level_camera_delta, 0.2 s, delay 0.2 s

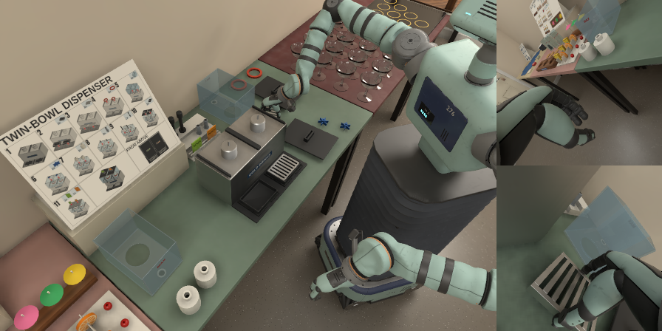R 90 981 1031, 0 100 0, -95 0 31, 46, tips 13 0 105, 13 79 106, 5 38 53. L 193 884 300, 0 100 -1, 94 0 34, 15, tips 13 -25 105, 18 -53 105, 4 -53 105. Base. Camera 1807, 1 78 62, 100 -1 0

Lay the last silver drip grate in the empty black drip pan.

R504417499500501500485t500510501i500491502m500500500 L500500500500500500499i500500500m500500500 B500500500
